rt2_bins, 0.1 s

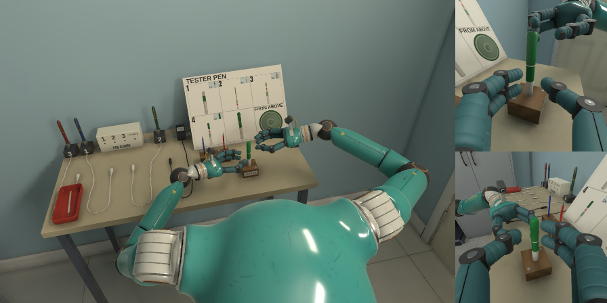R 556 -98 143, 22 95 -22, 97 -22 0, 25, tips 0 -22 146, 12 20 147, -12 21 147. L 555 -23 85, 34 -93 -10, -94 -34 1, 23, tips 0 22 146, 12 -19 147, -12 -19 146. Base. Camera -361 136 863, 78 -10 -62, -17 -98 -6

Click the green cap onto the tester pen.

0 125 118 139 115 131 128 135 128 125 128 128 131 128 128 131 128 125 135 142 139 131 127 135 128 131 128 128 125 128 128 125 128 128 128 128
